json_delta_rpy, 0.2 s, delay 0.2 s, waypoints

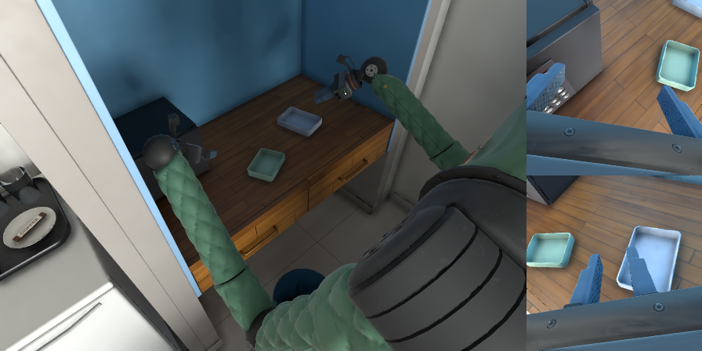R 756 -330 842, 64 55 -53, 65 -76 -1, 30. L 794 167 875, 50 -57 -65, -80 -59 -11, 110. Camera 69 431 1519, 56 -39 -73, -63 -77 -7

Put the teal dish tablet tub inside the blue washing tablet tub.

{"right": {"position": {"x": -16.0, "y": 90.7, "z": -40.0}, "rotation": {"roll": 0.4, "pitch": -2.0, "yaw": -5.9}}, "left": {"position": {"x": -0.5, "y": -0.4, "z": 0.7}, "rotation": {"roll": 0.0, "pitch": -0.1, "yaw": 0.0}}}
